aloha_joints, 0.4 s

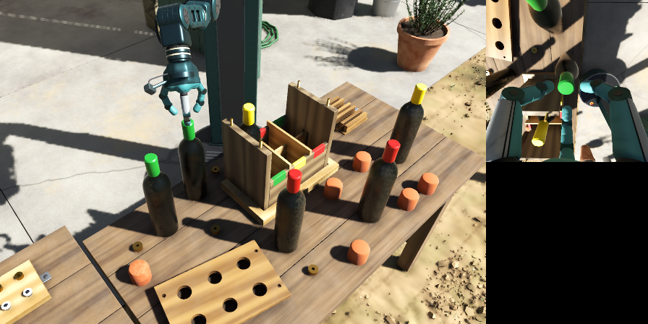R joints 8 44 71 15 -78 159, 657 -52 331, 0 0 -100, -96 -26 -1, 50, tips 0 -33 153, 29 17 152, -29 17 153. Torso joints 788. Base. Camera 1513 159 1037, -69 -5 -72, -7 100 0
[0.139, 0.765, 1.246, 0.264, -1.357, 2.769, 0.34, 0.000, -0.033, 0.153, 0.029, 0.017, 0.152, -0.029, 0.017, 0.153, 0.788, 0.000, 0.000, 0.000]

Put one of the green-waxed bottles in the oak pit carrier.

[0.138, 0.734, 1.153, 0.273, -1.238, 2.734, 0.34, 0.000, -0.033, 0.152, 0.029, 0.017, 0.152, -0.028, 0.017, 0.153, 0.788, 0.000, 0.000, 0.000]
